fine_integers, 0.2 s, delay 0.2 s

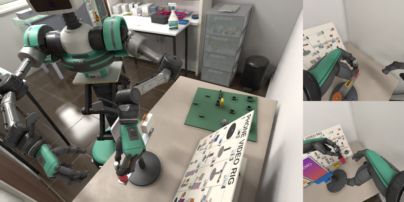R 609 163 213, -31 70 -64, 92 40 -1, 72, tips 14 3 124, 24 90 126, 6 91 125, -10 40 66, -21 39 60. L 624 293 218, 34 -45 -83, -80 -60 0, 11, tips 15 -35 124, 24 -61 126, 6 -60 125, -10 -43 56, -22 -41 51. Base. Camera 869 474 721, -72 -14 -68, -7 99 -12
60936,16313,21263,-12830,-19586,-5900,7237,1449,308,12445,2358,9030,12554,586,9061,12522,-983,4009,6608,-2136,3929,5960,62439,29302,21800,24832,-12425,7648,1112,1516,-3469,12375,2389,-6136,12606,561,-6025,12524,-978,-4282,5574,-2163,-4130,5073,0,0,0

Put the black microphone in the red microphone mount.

61049,16358,21187,-12833,-19578,-5886,7237,1416,320,12440,2356,9047,12553,584,9076,12524,-950,4023,6571,-2067,3935,5884,62463,29210,19902,24849,-12392,7477,0,1811,-6265,11179,2054,-4323,11904,531,-4535,11823,-986,-4293,5535,-2110,-4092,5172,-10,-1,2
